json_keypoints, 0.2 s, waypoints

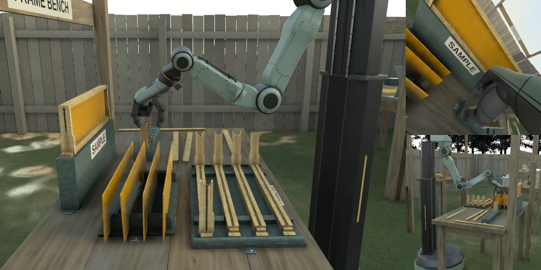R 666 -81 159, -7 -24 -97, 97 -26 0, 31, tips 19 22 149, 19 90 150, 8 53 89, -13 48 80. Base. Camera 851 1151 440, -29 -92 -26, -95 30 0
{"arm": {"points": [673.8, -52.6, 274.9, 641.1, -74.3, 158.7, 690.2, -87.4, 158.4], "thumb": [19.0, 21.7, 148.9], "index": [19.1, 90.4, 149.6], "middle": [8.4, 52.8, 89.4], "ring": [-13.3, 48.4, 79.6]}, "base": [0.0, 0.0, 0.000]}

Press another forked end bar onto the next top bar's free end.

{"arm": {"points": [677.2, -102.8, 274.9, 644.8, -125.0, 158.7, 694.3, -138.3, 158.7], "thumb": [19.1, 21.4, 148.6], "index": [19.2, 89.3, 149.6], "middle": [8.4, 52.9, 89.6], "ring": [-13.3, 48.4, 79.1]}}
